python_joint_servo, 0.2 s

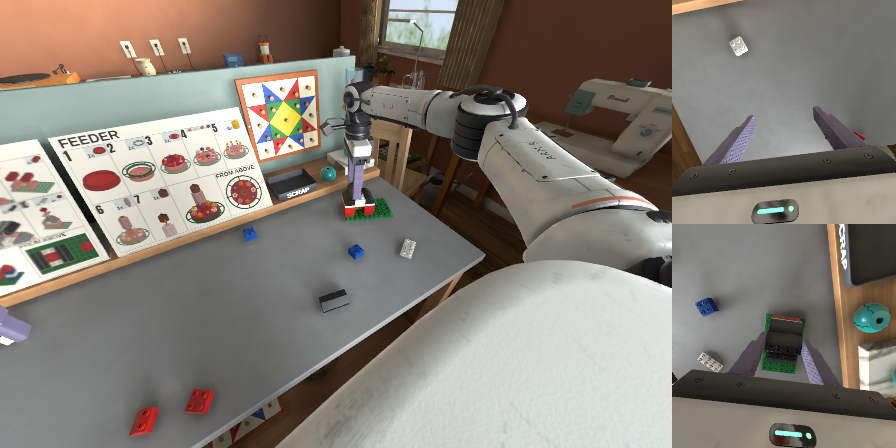R joints 95 45 -103 47 -81 85 -60, 581 -458 95, -1 0 -100, 88 -48 0, 63. L joints 97 46 -91 80 94 -95 28, 537 299 164, 0 0 -100, -12 -99 0, 106. Torso joints 320. Base. Head -37 44. Camera 136 -50 514, 58 -44 -69, -60 -80 0
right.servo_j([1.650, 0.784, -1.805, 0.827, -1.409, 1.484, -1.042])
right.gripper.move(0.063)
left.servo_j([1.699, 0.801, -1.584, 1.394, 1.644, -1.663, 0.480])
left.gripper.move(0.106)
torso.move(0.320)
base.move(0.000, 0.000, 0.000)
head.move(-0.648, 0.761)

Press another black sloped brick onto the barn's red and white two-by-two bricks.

right.servo_j([1.644, 0.781, -1.804, 0.824, -1.408, 1.478, -1.042])
right.gripper.move(0.053)
